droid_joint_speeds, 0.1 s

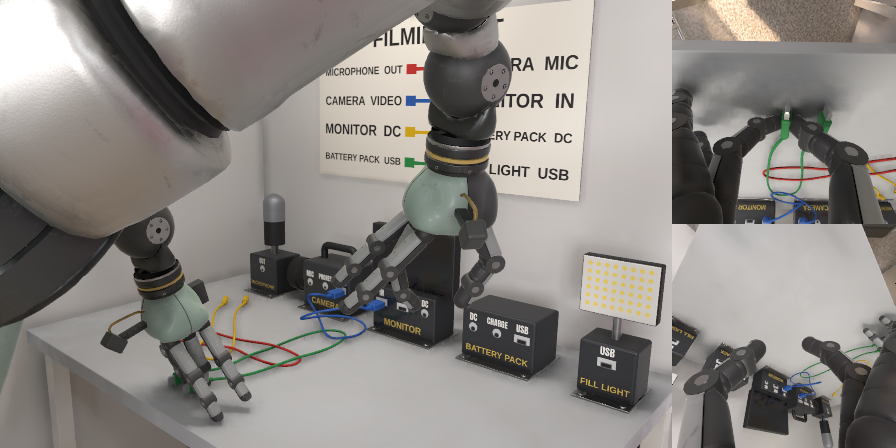R joints 133 42 -126 116 -57 21 24, 526 -170 192, 17 20 -97, -77 64 0, 35, tips 0 -27 145, 23 100 131, 0 26 147, -23 102 129. L joints 105 38 -119 131 -67 -20 85, 444 166 18, 27 0 -96, 7 100 2, 2, tips 0 13 144, 23 -89 140, 0 -7 146, -23 -87 142. Torso joints 706. Base. Camera -11 -515 395, 72 66 -20, 68 -74 0

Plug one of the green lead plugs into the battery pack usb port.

[0.00, 0.00, 0.00, 0.01, 0.00, -0.01, 0.01, 0.72, 0.000, 0.000, 0.000, 0.000, 0.000, 0.000, 0.000, 0.000, 0.000, 0.000, 0.000, 0.000, 0.04, 0.04, 0.02, 0.02, -0.02, 0.04, -0.01, 1.00, 0.000, 0.000, 0.000, 0.000, 0.027, 0.013, 0.000, 0.000, 0.000, 0.000, 0.000, 0.000, 0.001, 0.000, 0.000, 0.00]
